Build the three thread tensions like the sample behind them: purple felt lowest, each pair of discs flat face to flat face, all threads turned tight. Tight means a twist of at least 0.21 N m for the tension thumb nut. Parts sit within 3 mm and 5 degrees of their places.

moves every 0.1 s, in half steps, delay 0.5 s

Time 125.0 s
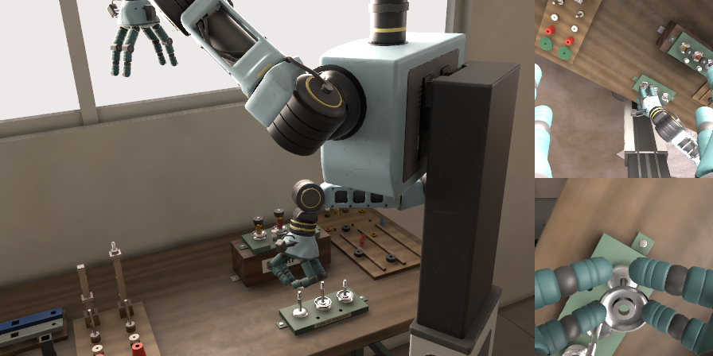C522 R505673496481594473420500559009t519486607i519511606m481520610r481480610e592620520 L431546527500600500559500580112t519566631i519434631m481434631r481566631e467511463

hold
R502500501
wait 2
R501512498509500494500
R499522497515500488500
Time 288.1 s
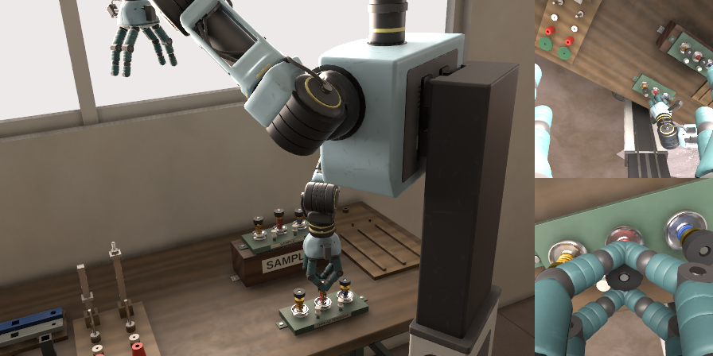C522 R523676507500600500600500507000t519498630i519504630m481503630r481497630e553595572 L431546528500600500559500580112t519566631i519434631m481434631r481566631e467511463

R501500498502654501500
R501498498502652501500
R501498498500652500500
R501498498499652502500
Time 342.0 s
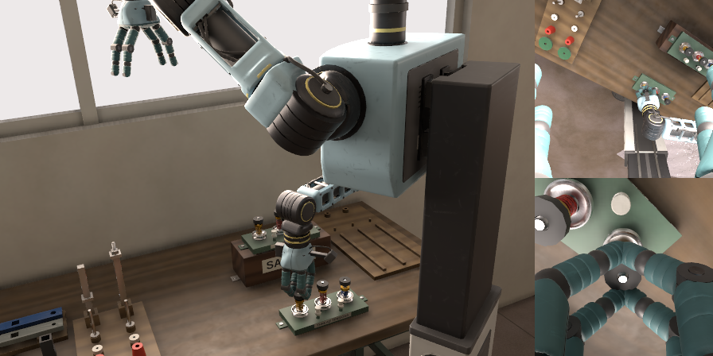C522 R509679501500600500450500413000t519496629i519502630m481503629r481498629e565614552 L431546528500600500559500580112t519566631i519434631m481434631r481566631e467511463

R501498498500592500500
R501498498500578500500t499510495i500487492m500484491r500513493
R501498498502568501500t499511494i500485491m500482490r500514492
R501498498502562501500
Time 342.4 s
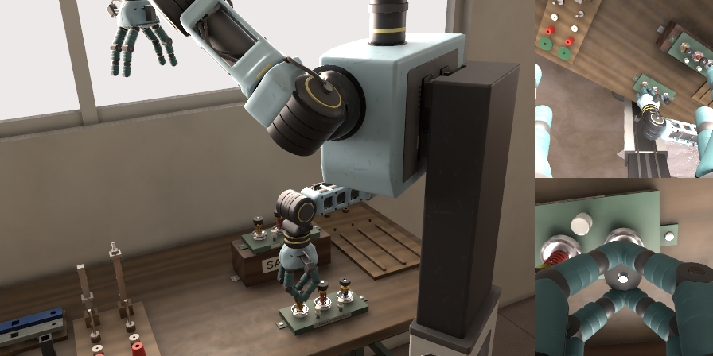C522 R509679501500600500402500480000t519495630i519502630m481505630r481498629e572619544 L431546527500600500559500581112t519566631i519434631m481434631r481566631e467511463

R501500498502552501500i500486492
R501500498500494500500
Rt500513494
hold
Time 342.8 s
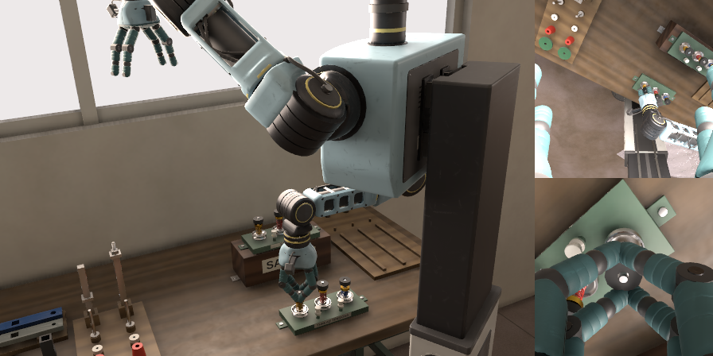C522 R509679501500600500405501530000t519493630i519502629m481506631r481499629e576621537 L431546527500600500559500580112t519566631i519434631m481434631r481566631e467511463

hold
hold
R503498499500520500500t499510496i500489494m500485492r500511494
R503498499500542500500t499509497i500491495m500487494r500509495
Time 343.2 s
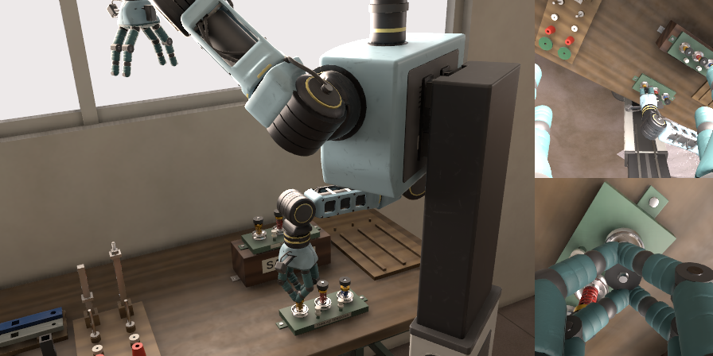C522 R509679501500600500412500547000t519493630i519501629m481506631r481499629e578621533 L431546527500600500559500580112t519566631i519434631m481434631r481566631e467511463

R504498498500560500500t499508497m500488494r500508496
R503500499502568501500t500510495i500490494m500485492r500510494
R503500499502572501500t500512494i500489494m500482491r500511494
R503500499500572500500t500513493i500487492m500480489r500512492
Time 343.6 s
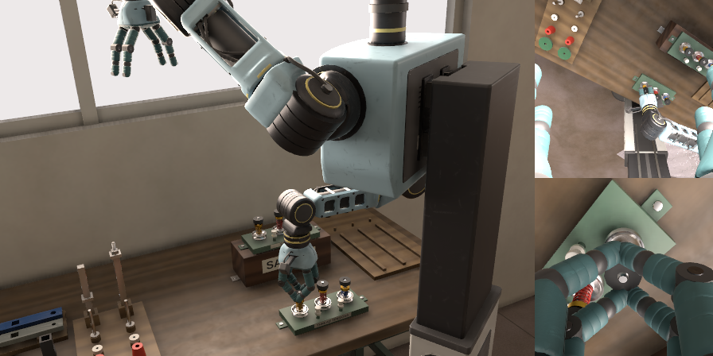C522 R509679501500600500408500540000t519494630i519501629m481505630r481499629e578621534 L431546528500600500559500580112t519566631i519434631m481434631r481566631e467511463

R503500499500572500500i500488493r500511493
R503500499500568500500
R503500499500552500500r500509495
hold
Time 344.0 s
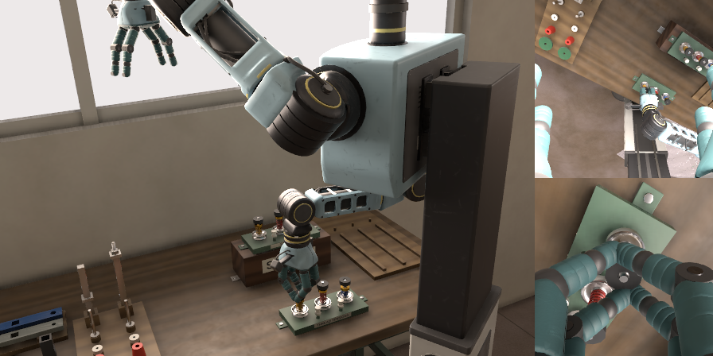C522 R509678501500600500424500565000t519492631i519500628m481508631r481500628e579622530 L431546527500600500559500581112t519566631i519434631m481434631r481566631e467511463

Rm500476488
Rt500517492i500491495
hold
hold
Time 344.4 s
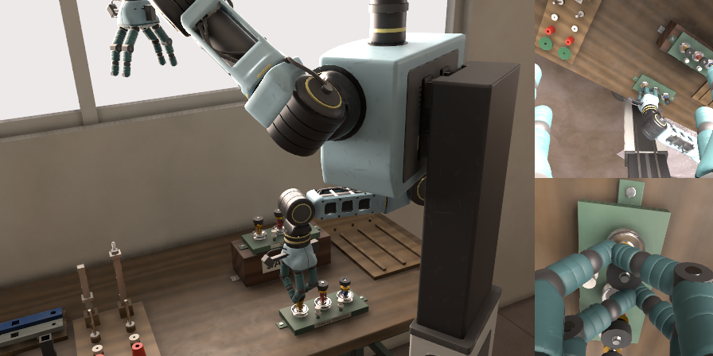C522 R509678501500600500452500588000t519489632i519498627m481511632r481503626e582622524 L431546527500600500559500581112t519566631i519434631m481434631r481566631e467511463

R502500501500496500500t499515493i500494496m500478489r500504497
R502500501500488500500t499506496i500505500m500489494r500494501
R502500501500484500500t500497499i500517504m500501498r500482504e493500517
R502500501500480500500t500493500i500521505m500506499r500478505
R502498501500480500500i500524506r500475507
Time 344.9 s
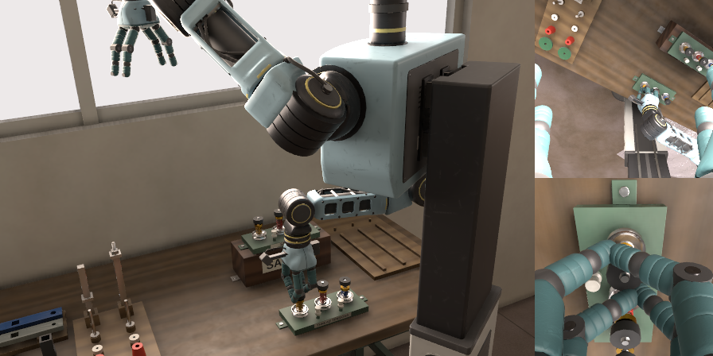C522 R509678501500600500460500592000t519489632i519497626m481512633r481504626e583622522 L431546527500600500559500580112t519566631i519434631m481434631r481566631e467511463

R503498499500480500500t500497500i500526507r500474507
R503488499500486500500i500526507r500474507
R501468498i500510503r500489503
R507440500500494500500t500501500i500498500m500499500r500502500
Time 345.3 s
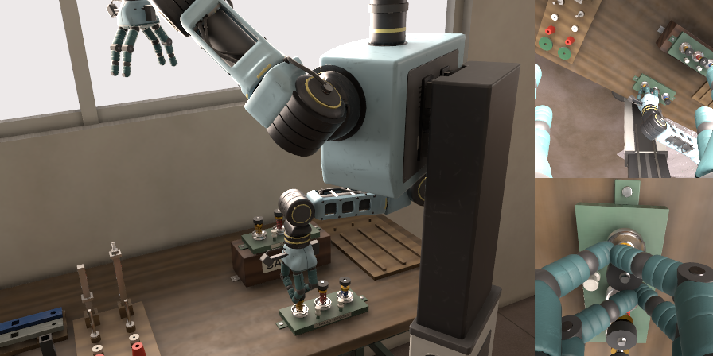C522 R509679501500600500454500589000t519486631i519499625m481513632r481502624e582622523 L431546527500600500559500580112t519566631i519434631m481434631r481566631e467511463

R514426500500488500500i500493499r500507499
R526432498500454500500i500493499r500507499
R534450496500418500500
R542470494500384500500t500501500i500497500r500503500
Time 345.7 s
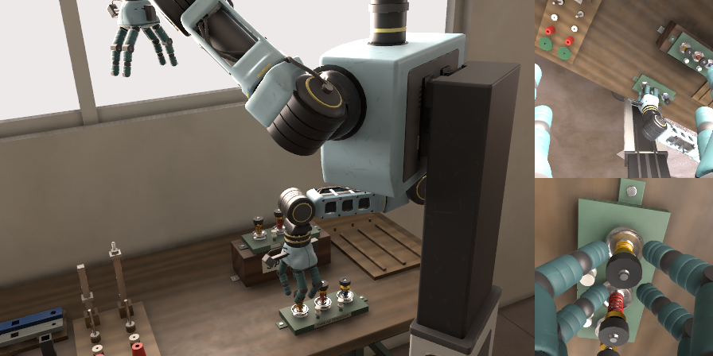C522 R509677501500600500446500584025t519482631i519523632m481518632r481477632e582622525 L431547528500600500559500580112t519566631i519434631m481434631r481566631e467511463

R547484497500366500500m500499499e497490589
R550492500501358498500
R553498504501354498500
R552500508501354498500
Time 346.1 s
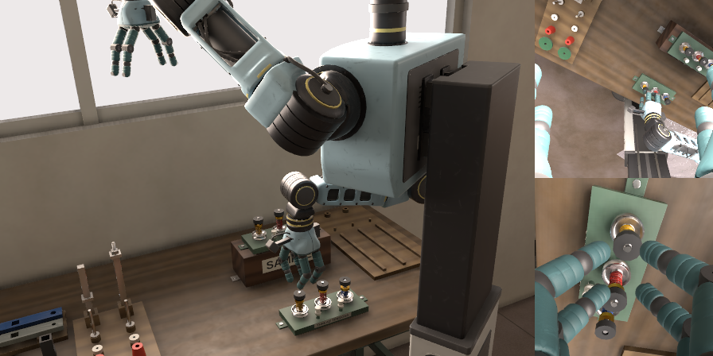C522 R511667501500600500436500577019t519483631i519518631m481517632r481482631e582622527 L431546527500600500559500580112t519566631i519434631m481434631r481566631e467511463

R550502511499352497500
R548502515499352497500
R544504520499352497500
R540504524501354498500
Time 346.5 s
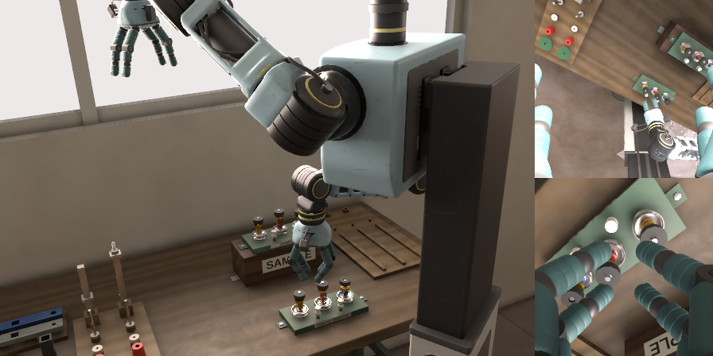C522 R518664500499600500402499518016t519484631i519516631m481516631r481484631e583621539 L431547527500600500559500580112t519566631i519434631m481434631r481566631e467511463

R536504526501354498500
R532504528501354498500
R527504528501354498500
R523506527501354498500
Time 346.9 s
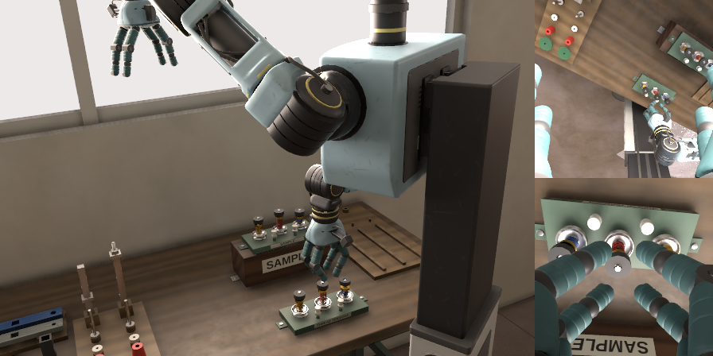C522 R525665502499600500418499442016t519484631i519516631m481516631r481484631e582616552 L431546527500600500559500580112t519566631i519434631m481434631r481566631e467511463

R518504527499354497500
R514504526501354498500
R510504525501354498500
R506504520500354500500
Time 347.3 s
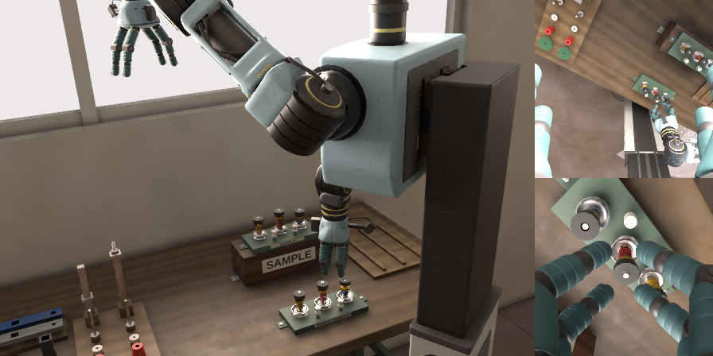C522 R531665506499600500483500401016t519484631i519516631m481516631r481484631e579610564 L431546528500600500559500580112t519566631i519434631m481434631r481566631e467511463

R503504517501354498500
R501504513501356498500
R501506510501360498500
R501506506500366500500
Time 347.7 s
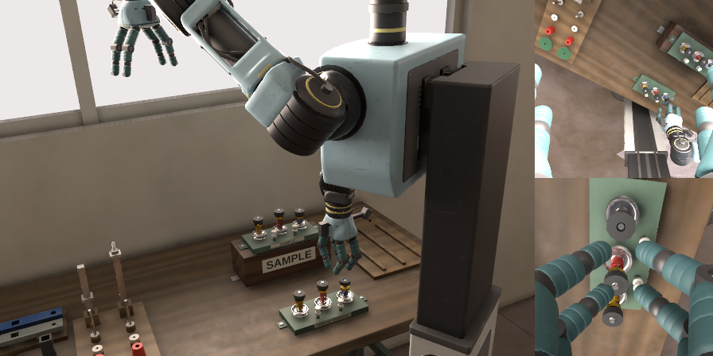C522 R533666511499600500558500418016t519484631i519516631m481516631r481484631e575603573 L431546528500600500559500580112t519566631i519434631m481434631r481566631e467511463

R503506502500370500500
R508506498500370500500
R509508497501368498500
R511508495501378498500
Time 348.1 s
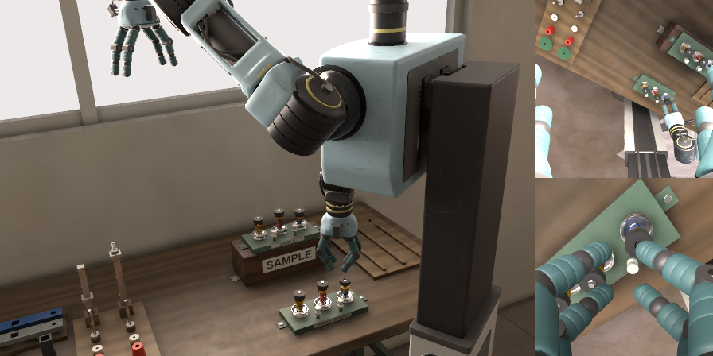C522 R534667513500600500598500482016t519484631i519516631m481516631r481484631e569595579 L431546528500600500559500580112t519566631i519434631m481434631r481566631e467511463

R513510494501394498500
R517516497500426500500
R518520498500456500500
R514516500
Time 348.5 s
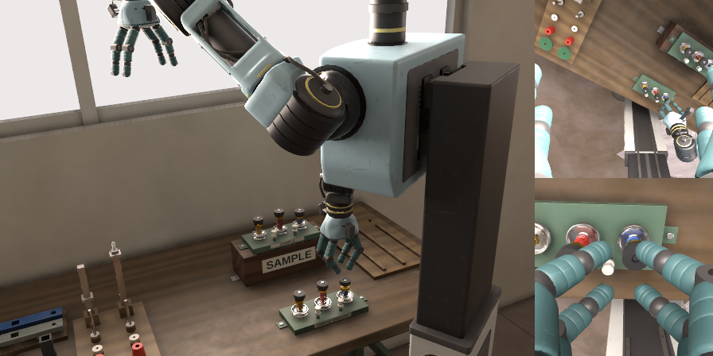C522 R534668514499600500586501551016t519484631i519516631m481516631r481484631e562589581 L431546528500600500559500580112t519566631i519434631m481434631r481566631e467511463

R510510499
R506504499
hold
hold
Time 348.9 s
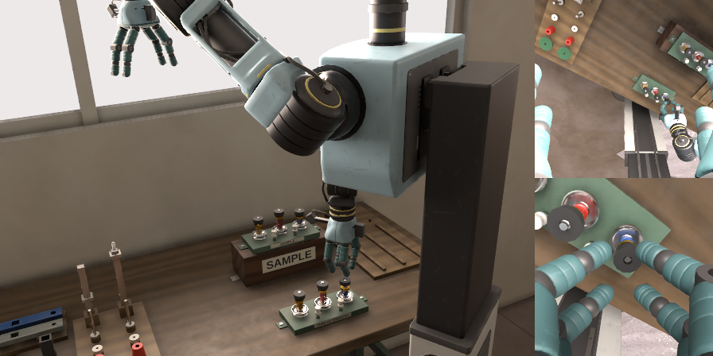C522 R536670513500600500548500588016t519484631i519516631m481516631r481484631e555585581 L431546528500600500559500580112t519566631i519434631m481434631r481566631e467511463

hold
R501514498
R501528498
R501538498
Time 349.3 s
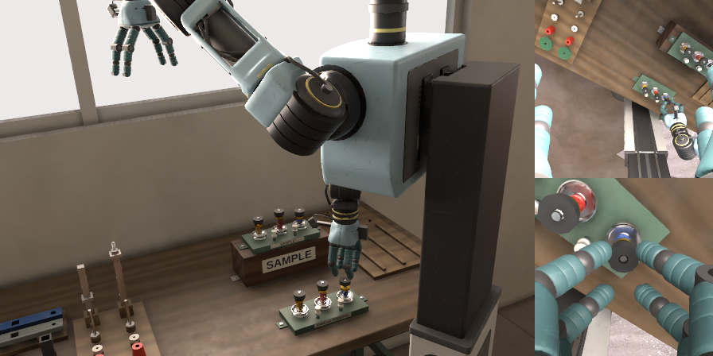C522 R538672513500600500543500590016t519484631i519516631m481516631r481484631e554585580 L431546528500600500559500580112t519566631i519434631m481434631r481566631e467511463

R500540500
R501528498500502500500
R501516498t500505500i500494500m500496500r500505500
R501506498500504500500
R501502498499504502500t500506500r500505500
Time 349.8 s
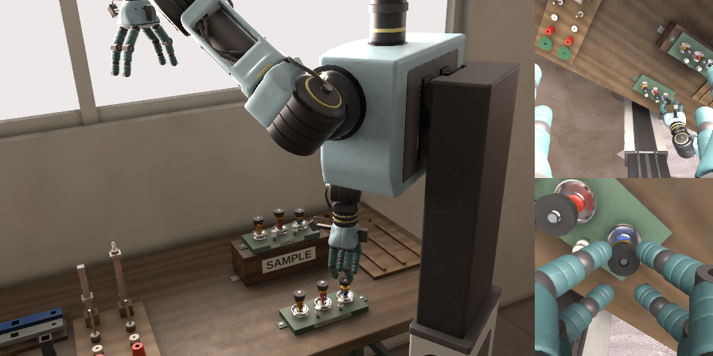C522 R538674513500600500543500590016t519484631i519516631m481516631r481484631e554586580 L431546528500600500559500580112t519566631i519434631m481434631r481566631e467511463

R501500498499506502500t500506500i500494500m500496501r500505500
R501500498500510500500t500506500i500494500m500496500r500505500
R501500498500530500500t500504500i500494500m500496500r500505500
R501500498500558500500t500500499i500500499r500500499
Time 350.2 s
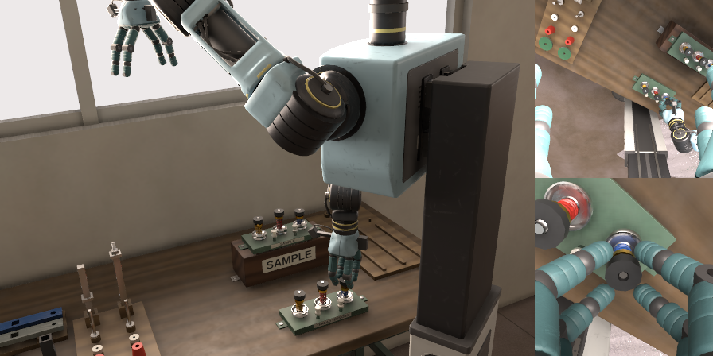C522 R538679513500600500544500590012t519486631i519514631m481515631r481486631e554588578 L431546528500600500559500580112t519566631i519434631m481434631r481566631e467511463

R501500498500596500500t500505497i500492496m500492497r500507496
R501500498500626500500t500510495i500485492m500485493r500514493
R501500498500648500500t500512495i500482491m500482491r500517492
R503498499500658500500t500512494i500482490m500484491r500516492
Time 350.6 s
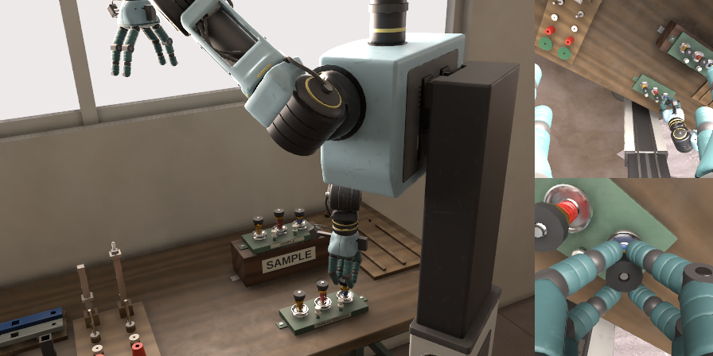C522 R537679513500600500547500588000t519492632i519509632m481511631r481490632e555588578 L431546528500600500559500580112t519566631i519434631m481434631r481566631e467511463

R503498499500662500500m500485492
R501498498502662501500
R501498498502662501500
R501498498500664500500
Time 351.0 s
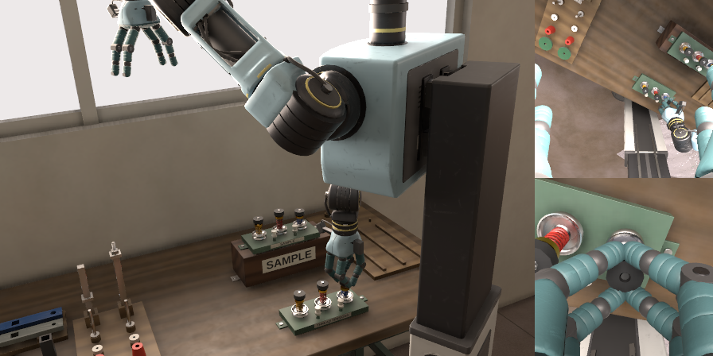C522 R537679513500600499584500555000t519495630i519505630m481506630r481496629e561592578 L431546528500600500559500580112t519566631i519434631m481434631r481566631e467511463

R501498498500664500500
R501498498500664500500
R501498498500664500500
R501498498500664500500
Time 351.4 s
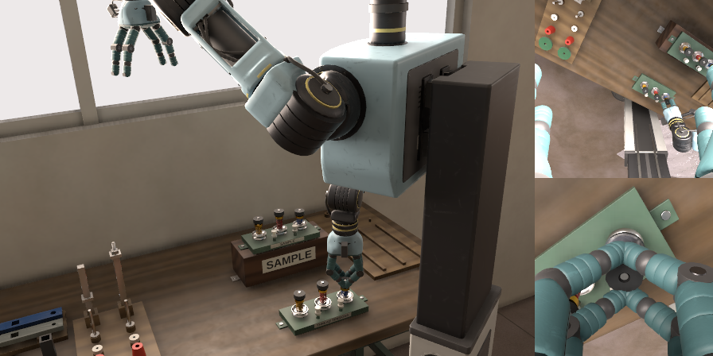C522 R538679513500600500596500472000t520497629i519503629m481505629r481498628e571599576 L431546528500600500559500580112t519566631i519434631m481434631r481566631e467511463

R501498498500664500500
R501498498500662500500
R501498498500662500500
R501498498500664500500
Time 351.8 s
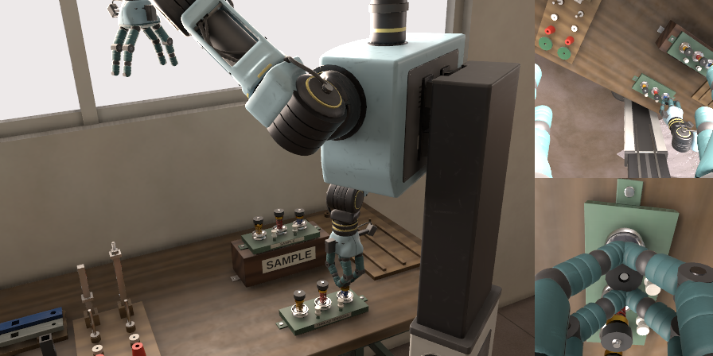C522 R538679513500600500540500408000t520497629i519503629m481504629r481498628e581604572 L431546528500600500559500580112t519566631i519434631m481434631r481566631e467511463

R501498498502664501500
R501498498502664501500
R501498498500664500500
R501498498500664500500
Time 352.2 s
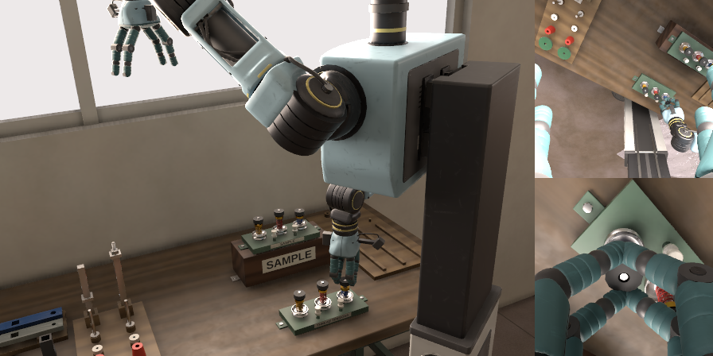C522 R538679513500600499455500411000t520496629i519503629m481504629r481498628e590608566 L431546528500600500559500580112t519566631i519434631m481434631r481566631e467511463

R501498498500662500500e542514432
R501498498500662500500
R501498498500662500500
R501498498500660500500
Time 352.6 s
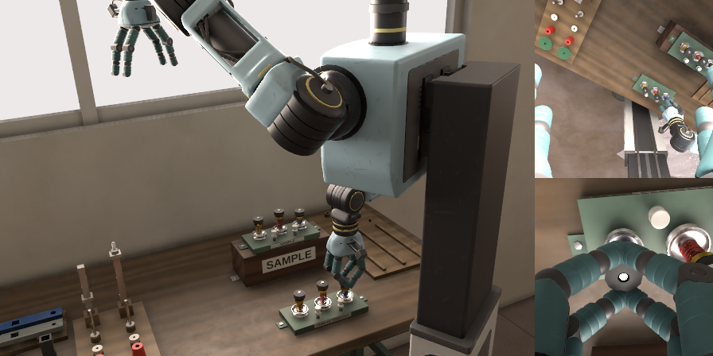C522 R538679513500600500403500477000t520496629i519503629m481504629r481498628e598612558 L431546528500600500559500580112t519566631i519434631m481434631r481566631e467511463

R501498498500642500500t499506497i500491495m500492495r500507496
R501498498502616501500t499497500i500502499m500502499r500496500
R501498498503576499500t499490502i500511502m500509502r500488503
R501498498503542499500t499489502i500513502m500510502r500487503
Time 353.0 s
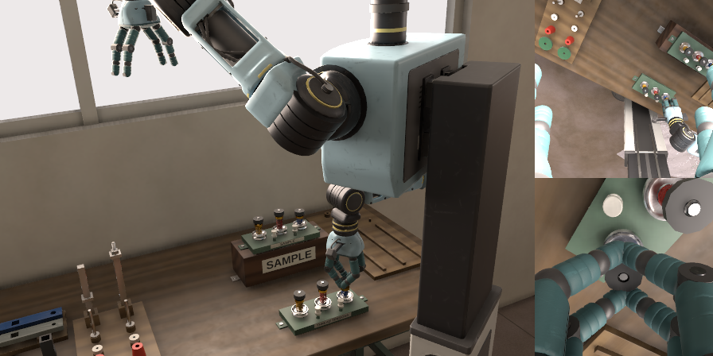C522 R538679513500600500420500560000t520496629i519503629m481504629r481498628e605614547 L431546528500600500559500580112t519566631i519434631m481434631r481566631e467511463

Rt499490501i500513502m500510502r500487503
Rt500496500m500506501r500490502
Ri500502500m500502500r500497500
Rt500501500i500499500m500499500r500501500
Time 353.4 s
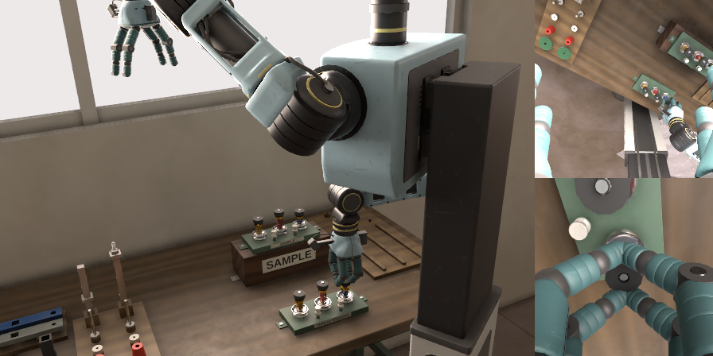C522 R538679513500600499481501598000t519495629i519503629m481506629r481497628e611615534 L431546527500600500559500581112t519566631i519434631m481434631r481566631e467511463

R501498498500496500500i500498500m500499500
R501498498499474502500e493500524
R501498498499446502500
R501500498500410500500
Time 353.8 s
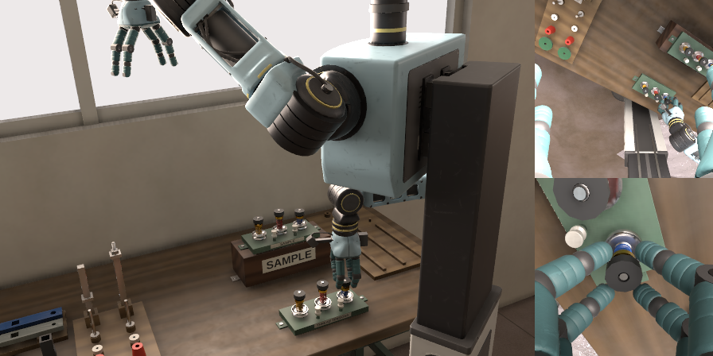C522 R538679513500600500493500600016t518484631i519516631m481515631r481484631e611615530 L431547528500600500559500580112t519566631i519434631m481434631r481566631e467511463

R501500498500382500500
R501500498500362500500
R502500501500352500500
R502500501500350500500e456488586
R502500501500348500500
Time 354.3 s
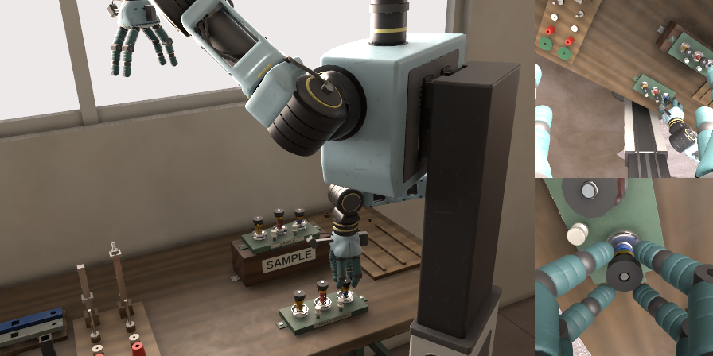C522 R538679513500600500483500598013t518485631i519515631m481515631r481485631e611615533 L431546527500600500559500580112t519566631i519434631m481434631r481566631e467511463

R503500499501348498500
R503500499501348498500
R503500499501348498500
R502500501500348500500
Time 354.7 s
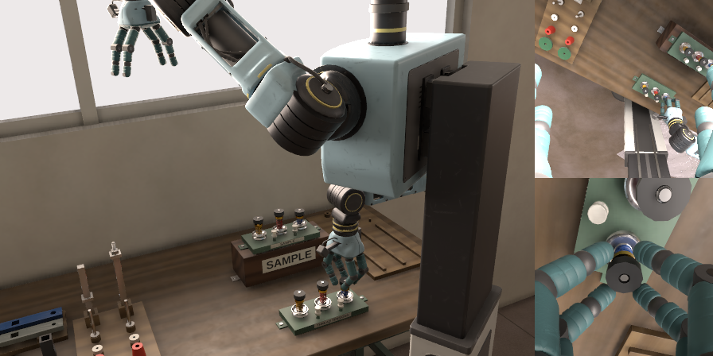C522 R537679513499600500425499566013t518485631i519515631m481515631r481485631e607614544 L431546528500600500559500580112t519566631i519434631m481434631r481566631e467511463

R502500501498348499500
R500498500499348497500
R501498498501348498500
R501500498501348498500
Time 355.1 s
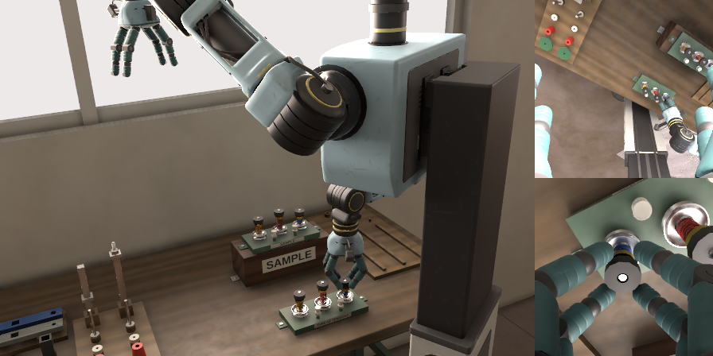C522 R537679513499600500400499490013t518485631i519515631m481515631r481485631e600612556 L431546528500600500559500580112t519566631i519434631m481434631r481566631e467511463

R503500499500348500500
R503500499500348500500
R502498501500348500500
R501498498500348500500
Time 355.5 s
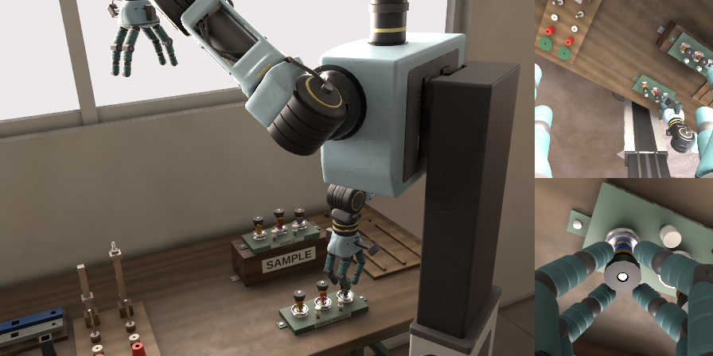C522 R537679513499600500439499421013t518485631i519515631m481515631r481486631e593609564 L431546528500600500559500580112t519566631i519434631m481434631r481566631e467511463

R500500500501348498500
R501500498501348498500e436468528
R500500500503348499500
R501498498500348500500
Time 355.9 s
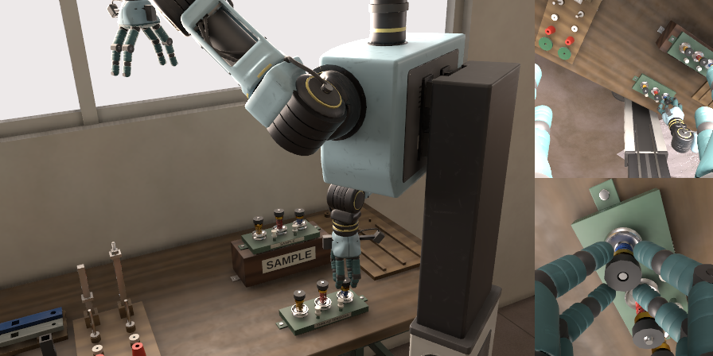C522 R538679513500600500516500401013t518485631i519515631m481515631r481486631e585606570 L431546528500600500559500580112t519566631i519434631m481434631r481566631e467511463

R503500499500348500500
R501500498500348500500
R502500501500348500500
R500498500501350498500t500504500i500495500m500495500r500505500
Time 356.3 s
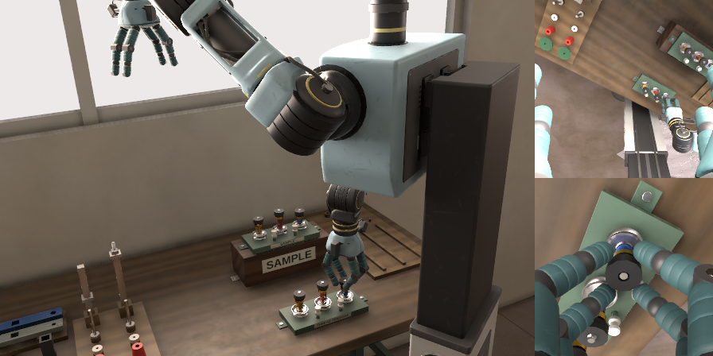C522 R538679513500600500583500444013t518485631i519515631m481515631r481486631e577602574 L431546528500600500559500580112t519566631i519434631m481434631r481566631e467511463

R502498501501368498500
R502498501501392498500t500504500i500495500r500505500
R502500501500430500500t500504500i500495500m500495500r500505500
R503500499500462500500t500504500i500495500m500495500r500505500
